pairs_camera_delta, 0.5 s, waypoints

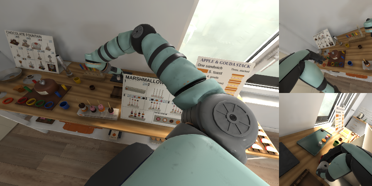R -145 -115 644, -7 33 94, 100 2 6, 17, tips 13 24 104, 18 52 105, 3 56 105. L -349 -50 125, -7 63 78, 62 63 -46, 81, tips 13 10 103, 18 -89 104, 3 -90 105. Base. Head -39 47. Camera 607, 7 -63 -78

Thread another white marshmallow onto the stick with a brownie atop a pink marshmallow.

R: position x=-34 y=+67 z=-87 rotation rx=-0.2 ry=-0.6 rz=-0.9 grip=-15 thumb thumb_x=+0 thumb_y=+4 thumb_z=-1 index index_x=+0 index_y=-3 index_z=-1 middle middle_x=+0 middle_y=-1 middle_z=+0 | L: position x=-1 y=+0 z=+0 | base forward=+0 left=+0 turn_left=+0.0
